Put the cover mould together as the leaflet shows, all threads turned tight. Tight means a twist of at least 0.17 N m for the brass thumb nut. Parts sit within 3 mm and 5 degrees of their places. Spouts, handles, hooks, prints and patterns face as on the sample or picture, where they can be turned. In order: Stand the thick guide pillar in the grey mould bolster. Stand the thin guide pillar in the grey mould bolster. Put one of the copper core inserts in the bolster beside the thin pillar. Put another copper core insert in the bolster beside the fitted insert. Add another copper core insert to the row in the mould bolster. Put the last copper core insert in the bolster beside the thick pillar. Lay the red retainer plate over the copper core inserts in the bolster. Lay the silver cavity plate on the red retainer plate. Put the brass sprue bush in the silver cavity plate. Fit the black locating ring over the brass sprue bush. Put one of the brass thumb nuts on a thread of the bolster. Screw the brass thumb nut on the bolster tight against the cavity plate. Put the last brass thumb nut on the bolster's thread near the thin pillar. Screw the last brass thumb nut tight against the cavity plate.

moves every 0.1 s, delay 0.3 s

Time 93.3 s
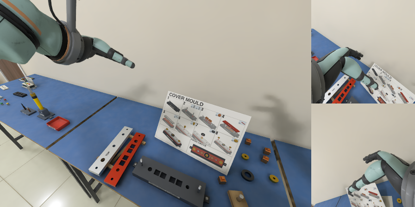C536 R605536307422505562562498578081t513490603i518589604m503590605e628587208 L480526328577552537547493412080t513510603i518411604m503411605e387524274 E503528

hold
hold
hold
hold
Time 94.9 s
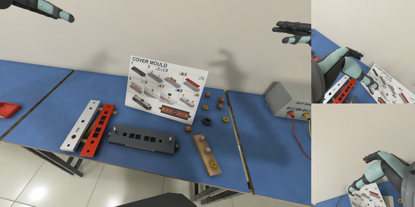C550 R577529337407505537537498593081t513490603i518589604m503590605e629581251 L451519320563552558571493430080t513510603i518411604m503411605e379518243 E486543

hold
hold
hold
hold
hold
Ri501500500m501500500
Ri502500500m502500500
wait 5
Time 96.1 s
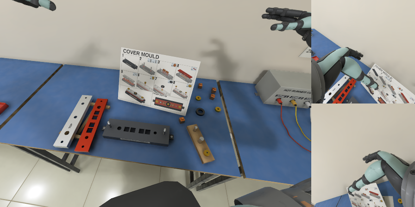C552 R573529340406505534534498594081t513490603i520589604m505590605e628580255 L448519319561552560573493432080t513510603i518411604m503411605e379518240 E484545

R500504501497499503500t500504501i500492501m500495500
R500510504494498506500t500510501i500487501m500489500
R501515507492496508500t500511501i500486501m500488500
R501519509489495511500t500513500i500489500m500488500
R500520508488496513500t500511500i500489500m500488500
R498519506488497513500t500511500i500490500m500488500
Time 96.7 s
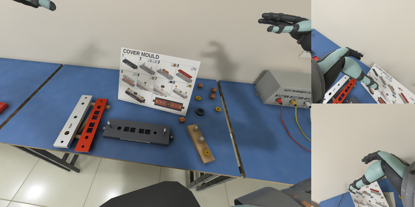C552 R573532341405501531531506595071t513496605i520579606m505582605e627582255 L448519319561552560573493432080t513510603i518411604m503411605e379518240 E484545

R498517505488497513500t500512500i500496500m500488500
R498516504488497513500t500505500i500495500m500495500
R497515504488498514500t500503500m500496500
R496514504488499514500i500499500m500499500
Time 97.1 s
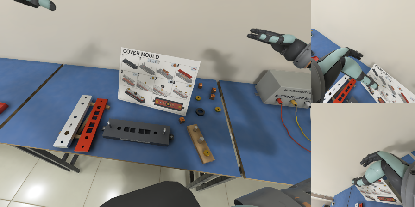C552 R573540345404489526523526594047t513508605i520567606m505569605e625587256 L448519319561552560573493432080t513510603i518411604m503411605e379518240 E484545

R496513503488500514500t500508499i500496499m500495499
R496513502488500514500t500502500i500499500m500499500
R497512502488500513500t500505499i500496499m500497499
R497511503488501513500t500499500i500501500m500501500
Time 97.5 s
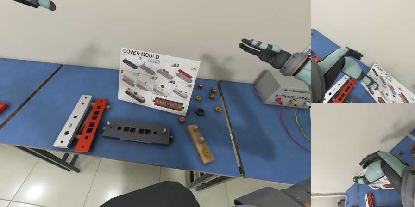C552 R572547347407474527512547588036t513514605i520563606m505563605e622592256 L448519319561552560573493432080t513510603i518411604m503411605e379518240 E484545

R497511503488502513500i500501500
R496511503487502513500
R497511503487503513500e493509499
R497511503487503513500
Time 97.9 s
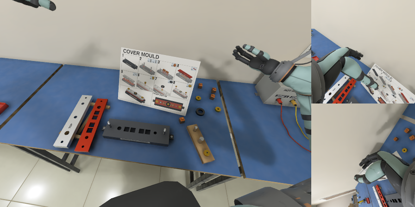C552 R571554349416459535499566575029t513519604i520561605m505560605e619596255 L448519319561552560573493432080t513510603i518411604m503411605e379518240 E484545

R497510502487504513500
R497511502487504512500
R497512502487504511500
R497512502487505511500
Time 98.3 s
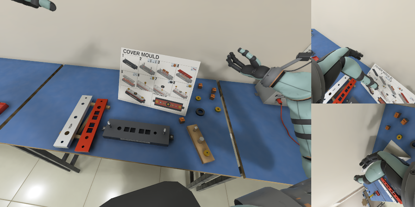C552 R570559352427451548487579561031t513518604i520562605m505561605e616600254 L448519319561552560573493432080t513510603i518411604m503411605e379518240 E484545

R497512502486505511500
R498512502486505511500
R498513501486506511500
R498514501486506510500
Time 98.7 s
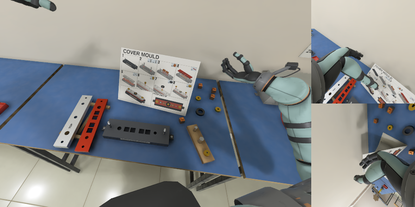C552 R569565354440451563476586545031t513517604i520562605m505561605e615602253 L448519319561552560573493432080t513510603i518411604m503411605e379518240 E484545

R498514500486505510500
R497514499485506509500
R497514498485506509500e495505503
R498514498485506509500e494506503
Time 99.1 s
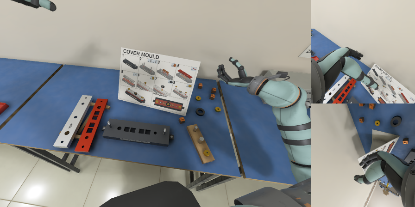C552 R569572355454457578465589528031t513517604i520562605m505561605e613604252 L448519319561552560573493432080t513510603i518411604m503411605e379518240 E484545

R498514497485506508500
R497514496485506508500
R497515495484507508500
R497515494484507507500
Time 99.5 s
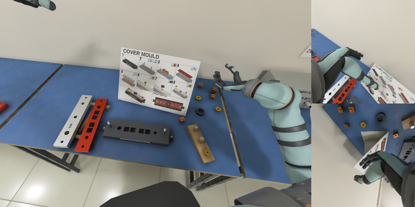C552 R569580355467472590454588511031t513517604i520562605m505561605e611607253 L448519319561552560573493432080t513510603i518411604m503411605e379518240 E484545

R497515492484506507500
R497515491484506507500
R497514491484506506500
R497513490484506506500
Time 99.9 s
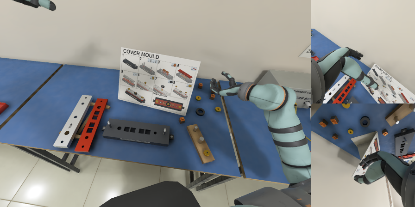C552 R568587354478489597445584497031t513517604i520562605m505561605e610607253 L448519319561552560573493432080t513510603i518411604m503411605e379518240 E484545

R496513489484507506500
R496512488484506506500
R496511487483506506500
R496511486483506505500
